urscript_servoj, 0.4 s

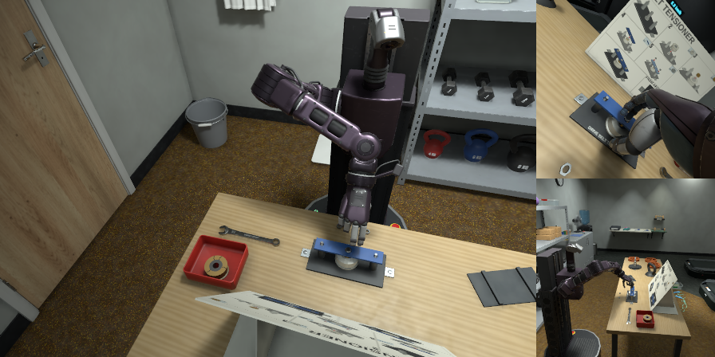R joints 132 15 -116 106 -95 64 -90, 497 33 80, 4 0 -100, 100 4 4, 41, tips 12 13 104, 20 66 106, 5 66 106, -8 34 55, -18 33 49. Torso joints 463. Base. Camera 1013 40 771, -65 -27 -71, -32 95 -8
servoj([2.2992, 0.2681, -2.0218, 1.8576, -1.6618, 1.1152, -1.5701])
rq_move(127)
set_thumb([0.012, 0.013, 0.104])
set_index([0.020, 0.066, 0.106])
set_middle([0.005, 0.066, 0.106])
set_ring([-0.008, 0.034, 0.055])
set_little([-0.018, 0.033, 0.049])
set_torso([0.463])
set_base([0.000, 0.000, 0.0000])

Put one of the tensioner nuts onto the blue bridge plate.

servoj([2.3068, 0.2665, -2.0265, 1.8638, -1.6534, 1.1102, -1.5676])
rq_move(122)
set_thumb([0.012, 0.009, 0.105])
set_index([0.019, 0.070, 0.106])
set_middle([0.005, 0.061, 0.103])
set_base([0.000, 0.000, -0.0002])
